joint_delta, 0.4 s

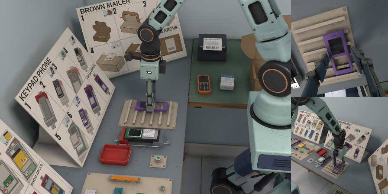R joints 34 27 16 119 -11 34 -12, 432 -141 40, 3 1 -100, 2 -100 -1, 58. Torso joints 303. Camera 242 895 870, 16 -78 -61, -99 -16 -5

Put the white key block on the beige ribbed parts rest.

R461453512519513529543484
